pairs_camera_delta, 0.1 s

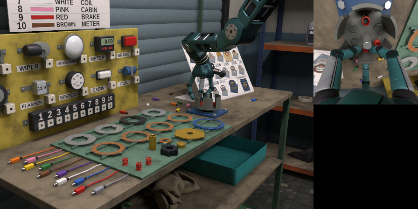R 184 -28 1476, -10 96 24, -92 1 -40, 32, tips 0 -22 152, 17 10 153, -27 16 152. Base. Camera 414, 1 -97 -26

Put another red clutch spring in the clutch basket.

position x=+0 y=-8 z=-2 grip=-1 thumb thumb_x=+0 thumb_y=+0 thumb_z=-1 index index_x=+0 index_y=+0 index_z=+0 middle middle_x=+0 middle_y=+0 middle_z=+0
